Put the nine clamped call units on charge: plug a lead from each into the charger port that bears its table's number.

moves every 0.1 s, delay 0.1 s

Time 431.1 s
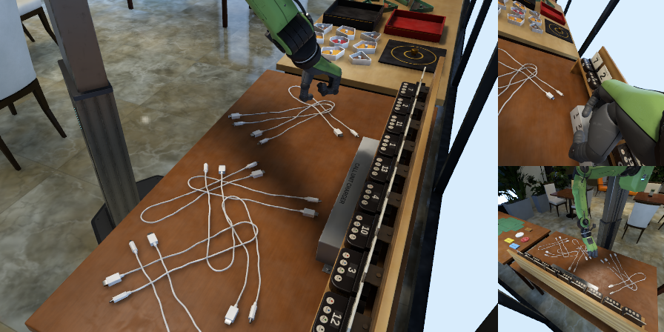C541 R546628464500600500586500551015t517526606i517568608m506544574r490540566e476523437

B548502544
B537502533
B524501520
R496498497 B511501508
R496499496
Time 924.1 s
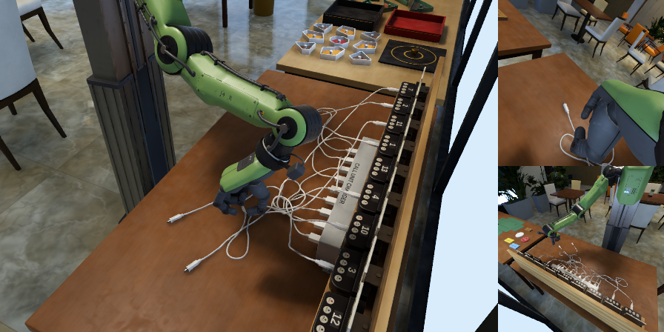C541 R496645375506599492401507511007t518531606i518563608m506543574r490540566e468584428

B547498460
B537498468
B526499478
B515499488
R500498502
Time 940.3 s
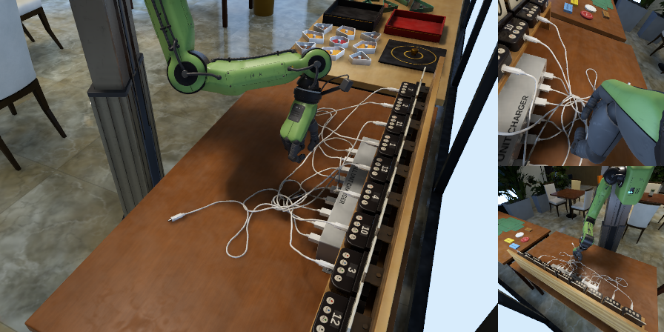C541 R532653434528596506431525432007t517531606i518563607m507543573r490540565e463607453

R449517513497514500500
R449517513497514500500
R450516513497514500500
R450516513498514500500
R455514512498514501500
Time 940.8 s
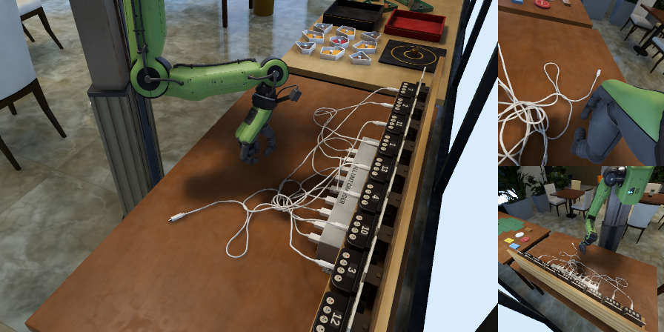C541 R505662440529596493416522451007t517531606i518563607m507544574r490540566e440611455

R463511510498512502500
R479506506499507501500
R493503502
hold
hold
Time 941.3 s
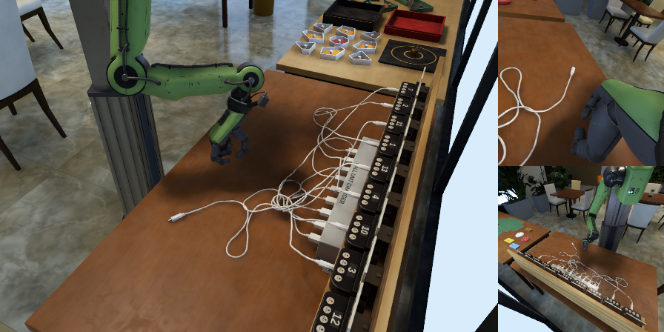C541 R489666444526595486409520465007t517531606i518563607m507544574r490540566e428610458

hold
hold
B501500497
B505500487
R500500500 B510500473
R500500500 B515499459
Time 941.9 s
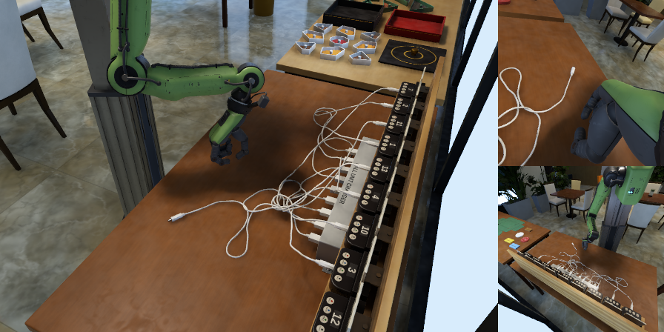C541 R489666443526596486408520466007t517531606i518563607m507544574r490540566e429610458

B519499446
B523499437
B526498430
R500500500 B529498424
B529498422
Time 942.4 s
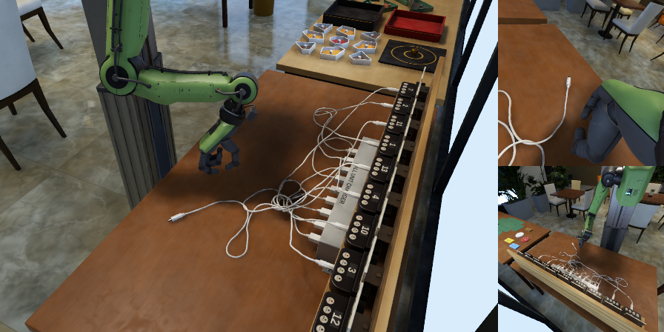C541 R481666431523596481403520484007t517531606i518563607m507544574r490540566e425610458

B529498424
R499500500 B527498427
R499500500 B525498434
B521499443
B517499455
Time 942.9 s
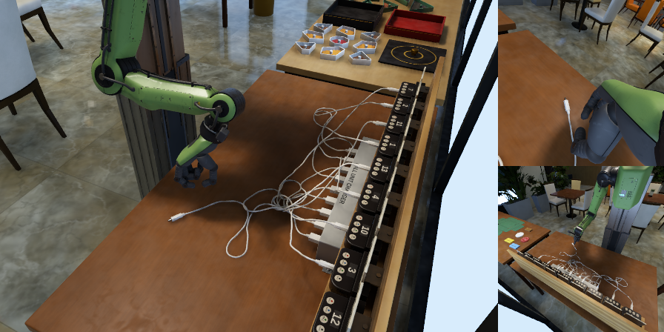C541 R469666419517596476402520508007t517531606i518563607m507544574r490540566e420610458

B512499468
B507499481
R500499500
hold
hold
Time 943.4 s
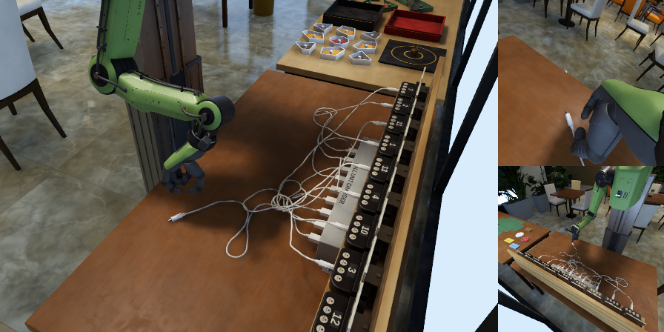C541 R462667414514596474404520521007t517531606i518563607m507544574r490540566e419610459

hold
hold
R497508500502502503500 B500500500
R493515500503504505500
R495518500504505506500
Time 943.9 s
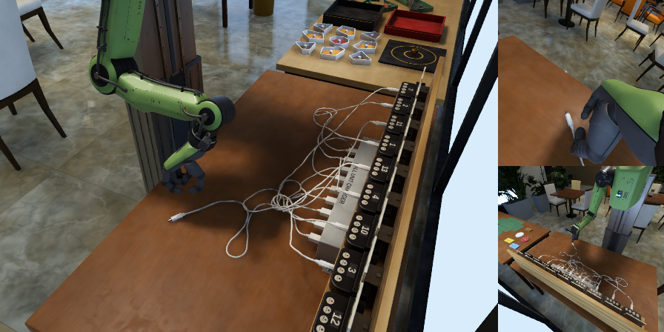C541 R462667414514596474404519521007t517531606i518563607m507544574r490540566e420611459

R498515500504504505500
R501509500503502503500
hold
R500500501
hold
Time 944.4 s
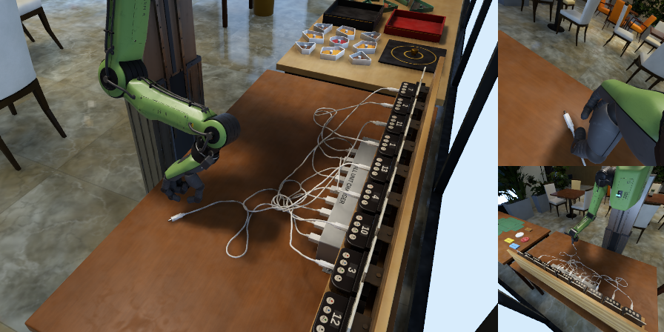C541 R460674414504598480404510528007t517531606i518563607m507544574r490540566e425612457

R499501500t500496500i499505500
R493510495501502504500t500495501
R487519491503505508500t500496500
R488522492503505508500t500498500i500502500
R493521495503504505500
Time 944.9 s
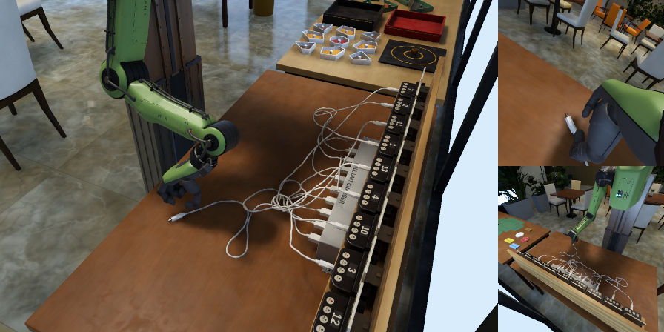C541 R457678412499598481405504531014t517526607i517567607m507544574r490540566e427612455

R497517498502502502500
R499512500
hold
R500502500
R500500500500500500500
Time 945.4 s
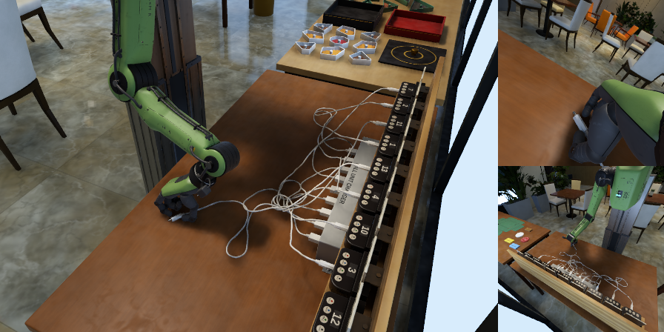C541 R455686411494599485406499534015t517526606i517568608m507544574r490540566e431612454

R500500500
Rt500504500i500496500
Rt500505500i500495500
hold
Ri501495500
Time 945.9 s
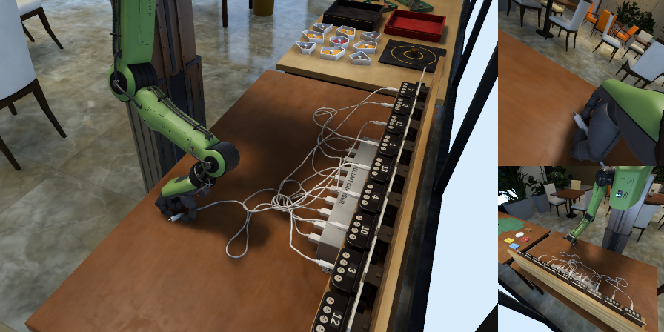C541 R455686411494599485406499535010t517529606i518565608m507544574r490540566e431612454

Ri501495500
Rt501502500i501495500
Rt500503500i500495500
Rt500501500i500495500
Rt500502499i500498499
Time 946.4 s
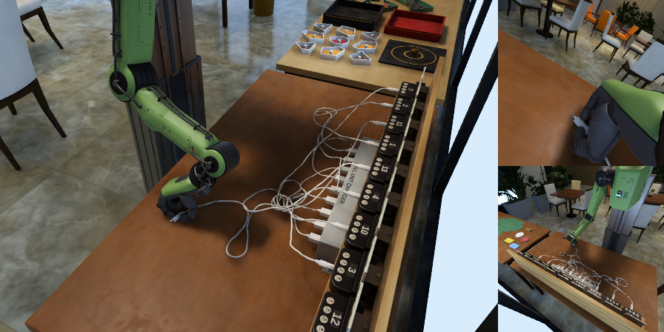C541 R455686411494599485406499535004t517532607i518558608m507544574r490540566e431612454

Rt501509495i502492495m500500498r500501498
Rt502516491i503487490m500500497r500500497
Rt502517491i503485490m500500497r500500497
Rt502517491i503484490m500500497r500500497
Rt503517491m500500497r500500497
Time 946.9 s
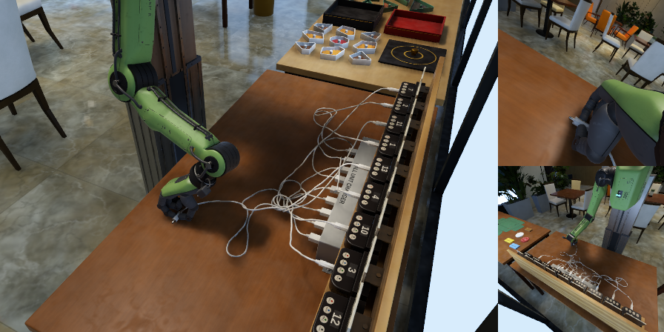C541 R455686411494599485406499535000t517535605i519556607m507544571r490540563e431612454

Ri503483489m500500497r500500497
Rt503517490m500500497r500500497
hold
Rm500500497r500501497
hold
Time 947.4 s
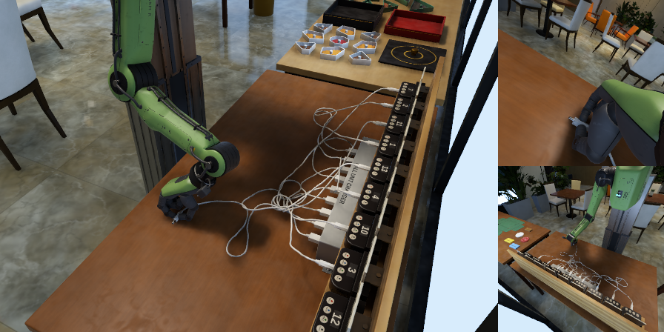C541 R455686411494599485406499535000t517535606i519556608m507544567r490540559e431612454

Rm500500497
Rm500501498r500501499
hold
hold
R500493500
R501485499499500501500
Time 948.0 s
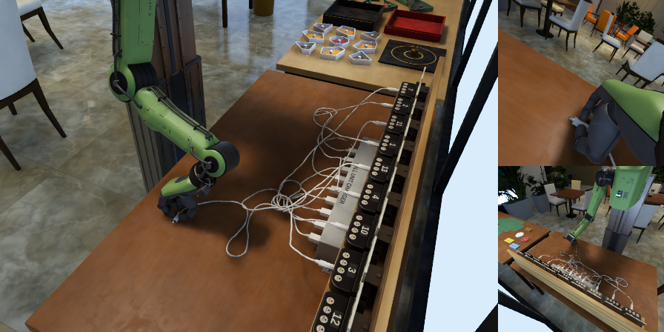C541 R455686411494599485406499535000t517535606i519556608m507545563r490542556e431612454

R501478497498498499500
R503475493497494497500
R509476482498490496500
R516479471500487496500
R521483464503486498500
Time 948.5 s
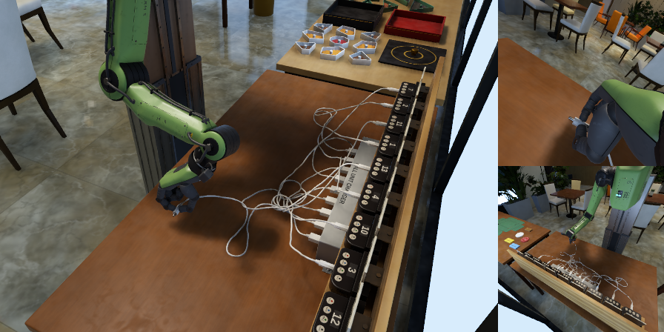C541 R458674406499598481403504525000t517535606i519556608m507545563r490542556e427611452

R522485462505487499500
R520487466506489500500
R516489472505491500500
R509493484503495500500
hold
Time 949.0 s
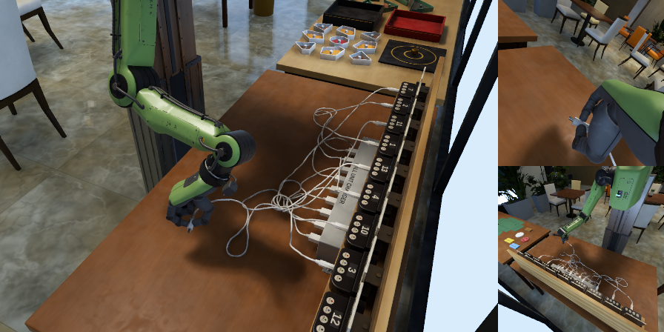C541 R467668390503599489400504506000t517535606i519556608m507545563r490542556e436608440

hold
hold
B501500505
B504500519
R501500500 B508500537
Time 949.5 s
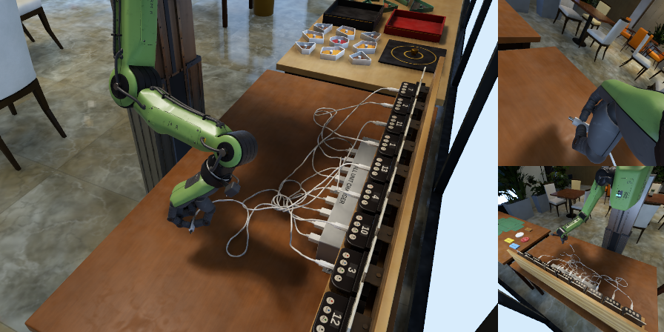C541 R468667389503599490400504504000t517535606i519556608m507545563r490542556e437608439

B511500548
R503500500 B510500546
B507500532
hold
hold
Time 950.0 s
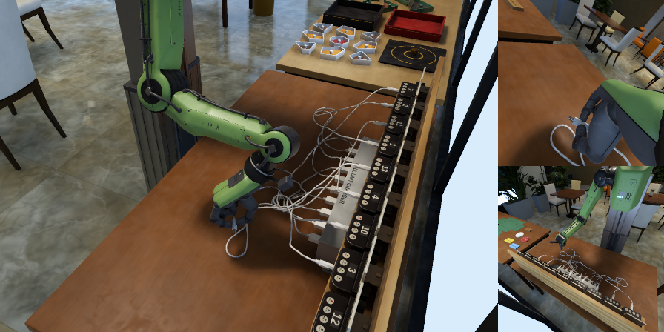C541 R492667390505599491401504490000t517535606i519556608m507545563r490542556e452608435

R497500500
hold
hold
hold
hold
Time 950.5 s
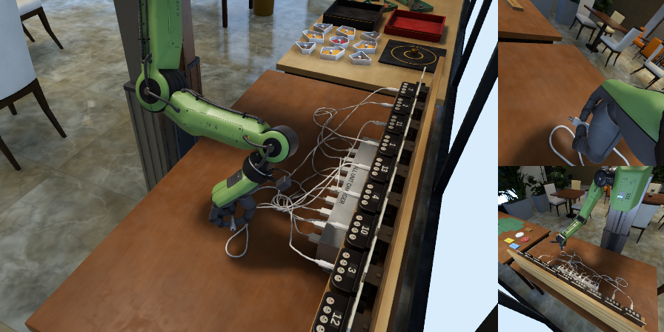C541 R490667390505599491401504490000t517535606i519556608m507545563r490542556e452608435

hold
R504490488501494500500
R509482476502487500500
R512481467503483500500
R512486465503482500500
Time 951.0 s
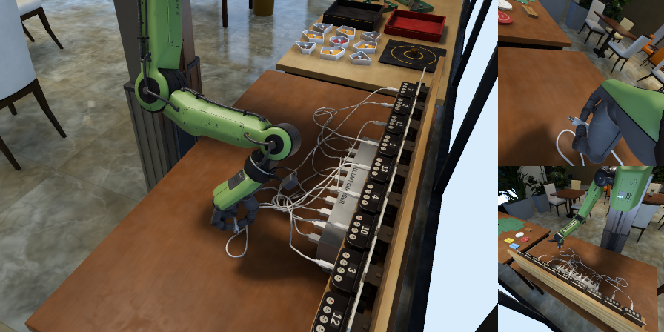C541 R492662383506600493402504479000t517535606i519556608m507545563r490542556e453607432

R512488463503482499500
R513489464502482499500
R513490465501482499500
R512490465500482499500t504517491i504483488r500501499
R512490465500482499500
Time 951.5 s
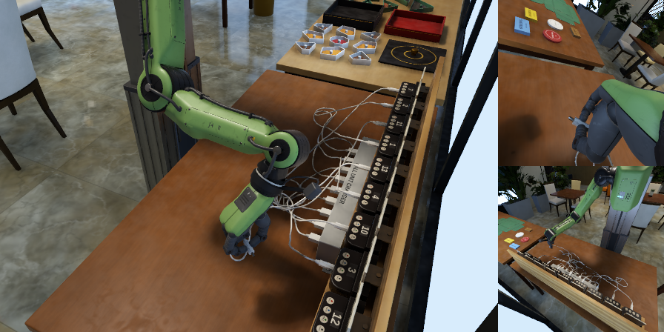C541 R499657364508600500415507449000t517535606i519556608m507545563r490542556e457601422

R512490465499482499500
R512491466498482499500
R513492466498482499500
R515493467497482498500
R517495469497482498500
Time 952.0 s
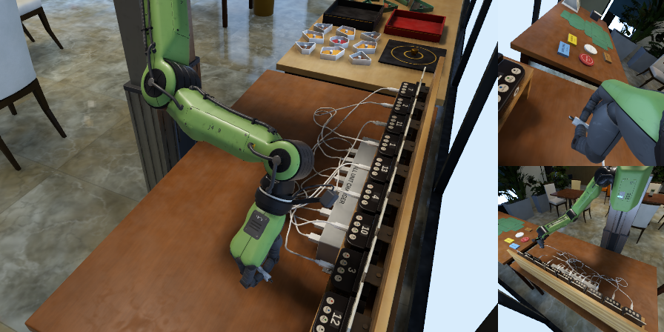C541 R506652346509600501436507424000t518535606i519555608m507545563r490543555e461595415

R519501474497484497500
R521506478497487495500
R520509485499492495500
R516508491500496496500
R509505496500499497500
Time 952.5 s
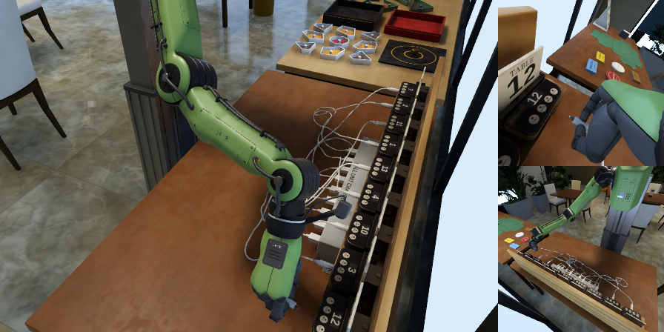C541 R515654335515599501455507411000t518535606i519555608m507545563r490543555e470590412

R503502499
hold
hold
hold
hold
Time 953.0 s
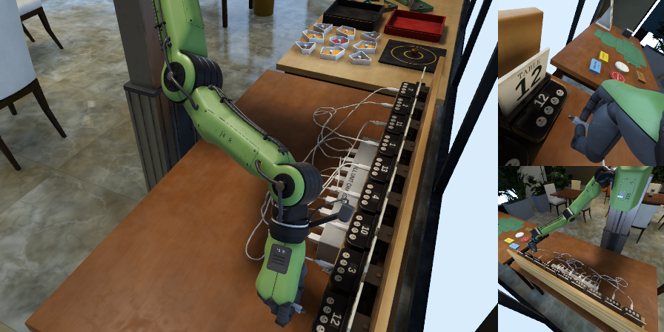C541 R517655334517598501456509411000t519535606i519555608m507545563r490543555e472589411

hold
hold
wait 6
R505500498501497501500
R509500496502494501500
R510500496
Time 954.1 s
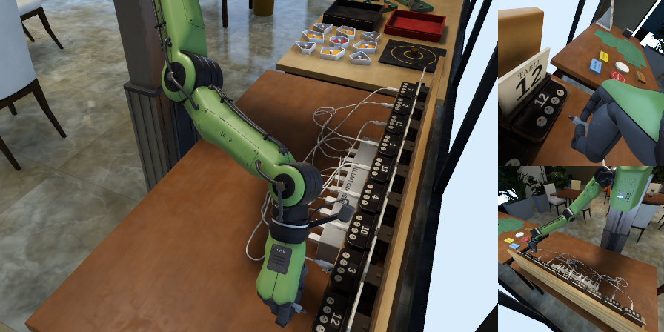C541 R518655333517599502457509410000t519535606i519555608m507545563r490543555e473589411

R508500497501498500500
R506499498501500499500t501517491i504483487
R504499498501500499500
R504500498501500499500
R505500497
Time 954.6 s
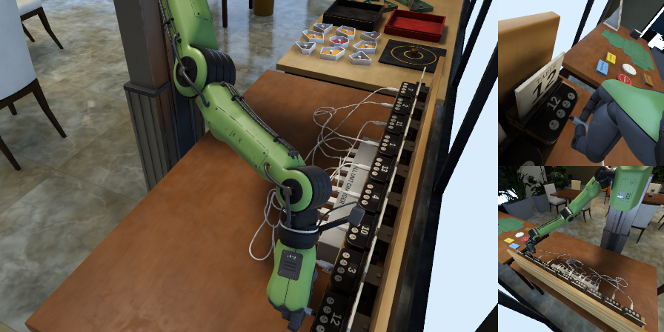C541 R522655332517598505461511409000t519535606i519555608m507545563r490543555e479586410

R504500498501500500500
hold
hold
hold
hold
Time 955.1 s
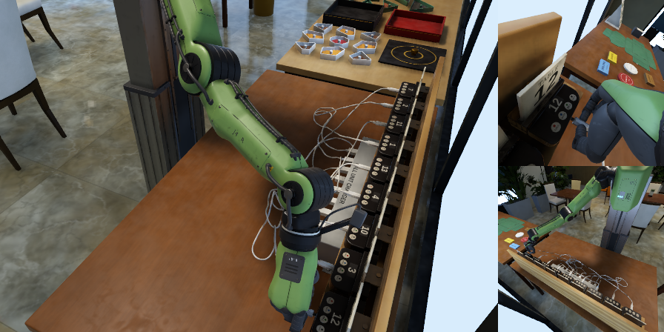C541 R522655332517598506461513409000t517535606i519555608m507545563r490543555e481584409

R504499499500500499500
R506499499
R508499499501499499500
R510499499
R511499499500499498500
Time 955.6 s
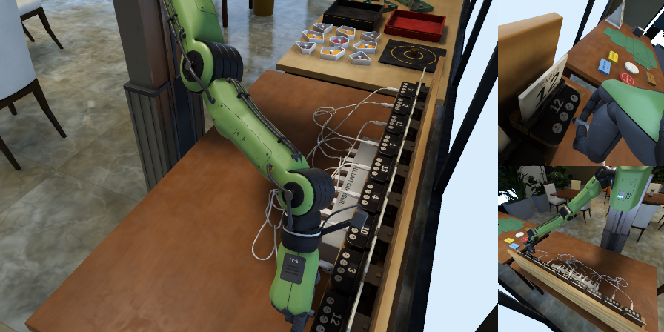C541 R523655331518598507461514409000t516536606i519555608m507545563r490543555e482582409

R512498499
hold
R508499501500499500500
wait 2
R506499501t502508496i502490494
R504499502t500500501i500499500
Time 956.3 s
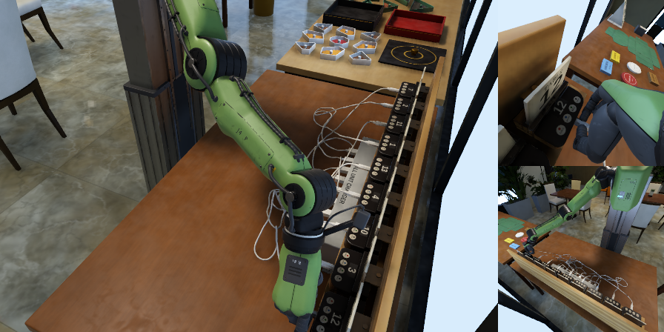C541 R524655331520598508462515409000t516536606i519556608m507545563r490543555e484581408

R503499502499500501500t500498500i500501500
Rt500497500i500502500
R502499502t500496500i500502499
R501496503500500501500t500493500i499508499m500499503r500499503
R498490503500501502500t500486502i498518499m500499507r500498506
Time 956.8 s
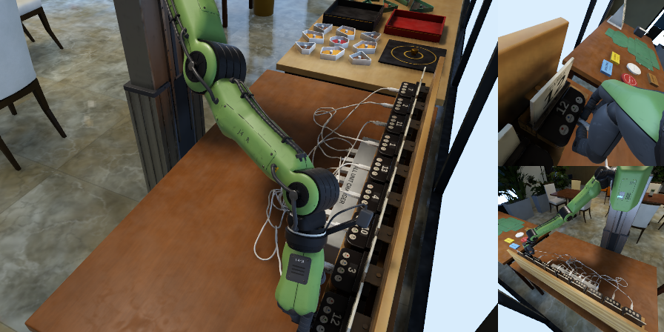C541 R525655331519598507462514409003t516533606i518559608m507545563r490543555e483582409

R494484502501501504500t500489501i498519498m500498507r500497507
R489479503502503506500t500491501i499510499m499500506r500498506
R485476504503505507500t500497499i500501500m499500505r500499505
R479480502506508509500i500497501r500500503
R474484499509510509500m500500502
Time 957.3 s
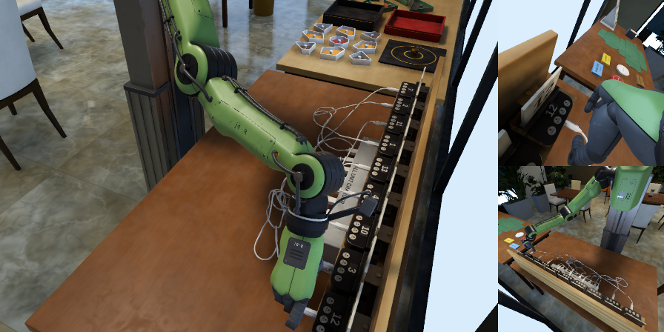C541 R522648333513599508458513410027t516519607i516578607m506543571r490540563e479584408

R470487495511512508500
R465490493511513507500
R458491491509514506500
R452490490508515505500
R450489489506515503500
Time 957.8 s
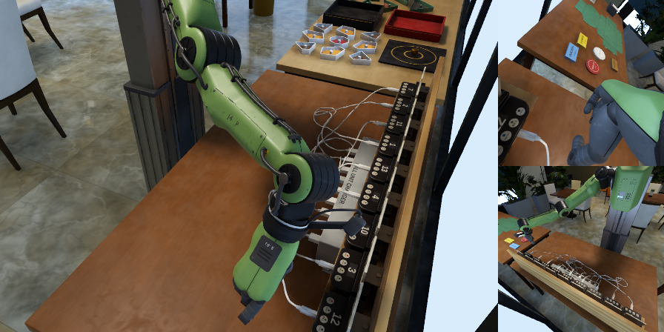C541 R504640331502597524436520425026t516519606i516576608m506544574r490540566e481573401

R451490490505514502500
R458492492503511501500
R468494494501508501500
R482496497500505501500
hold
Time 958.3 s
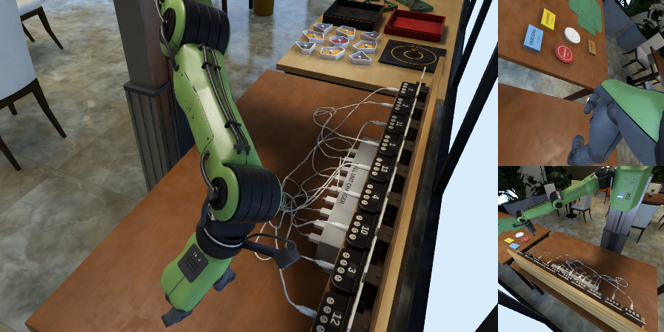C541 R481636326506595531421523443026t516519606i516576608m506544574r490540566e477560394

hold
R501500500
hold
hold
hold
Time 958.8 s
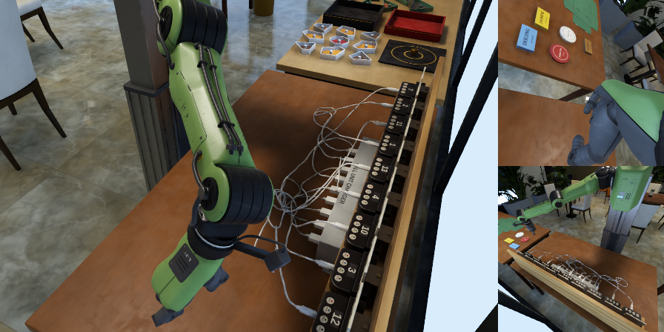C541 R479635326506595530420523445026t516519606i516576608m506544574r490540566e477560394

hold
hold
hold
hold
hold
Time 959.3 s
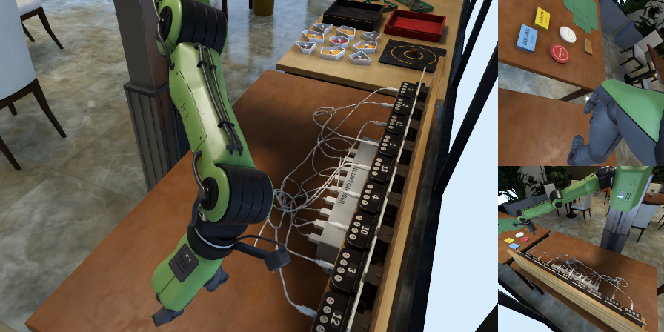C541 R479635326506595530420523444026t516519606i516576608m506544574r490540566e477560394

done
